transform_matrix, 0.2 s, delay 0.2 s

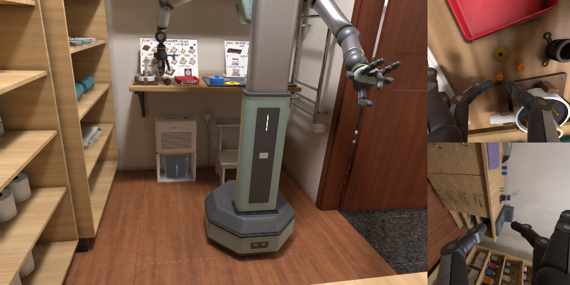R -693 -149 1045, -92 25 -30, -32 -6 95, 44, tips 0 -31 145, 23 102 129, 0 30 147, -23 102 129. L 558 529 917, 0 -1 -100, -97 26 0, 23, tips 0 22 144, 23 -102 130, 0 -18 146, -23 -98 133. Base. Camera -1508 470 1220, 92 -14 -37, -14 -99 4
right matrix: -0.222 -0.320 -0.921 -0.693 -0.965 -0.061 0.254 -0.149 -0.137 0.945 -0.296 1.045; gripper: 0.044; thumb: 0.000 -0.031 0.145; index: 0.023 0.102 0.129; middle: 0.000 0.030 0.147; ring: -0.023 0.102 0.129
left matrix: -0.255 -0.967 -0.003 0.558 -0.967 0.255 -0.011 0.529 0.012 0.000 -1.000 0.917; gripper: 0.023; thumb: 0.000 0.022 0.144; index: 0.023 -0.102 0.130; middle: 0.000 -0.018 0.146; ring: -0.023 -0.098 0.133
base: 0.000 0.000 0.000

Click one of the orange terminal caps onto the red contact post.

right matrix: -0.222 -0.320 -0.921 -0.694 -0.965 -0.063 0.255 -0.149 -0.139 0.945 -0.295 1.046; thumb: 0.000 -0.032 0.145; index: 0.023 0.102 0.130; middle: 0.000 0.030 0.146; ring: -0.023 0.102 0.130
left matrix: -0.259 -0.966 0.000 0.556 -0.966 0.259 -0.010 0.530 0.010 -0.002 -1.000 0.917; gripper: 0.026; thumb: 0.000 0.023 0.145; index: 0.023 -0.103 0.129; middle: 0.000 -0.021 0.147; ring: -0.023 -0.103 0.128
